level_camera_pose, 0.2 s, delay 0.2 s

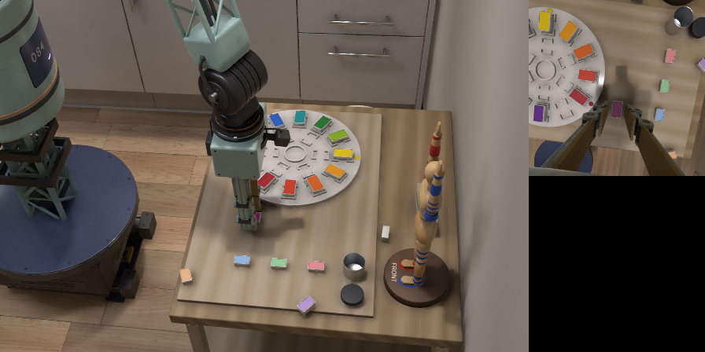R -99 1090 873, 0 100 0, -14 0 -99, 38. Camera 1129, -5 75 66, 100 6 0
R475772468500600500486500401038

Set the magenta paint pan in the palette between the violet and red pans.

R475772468500600500486500401021
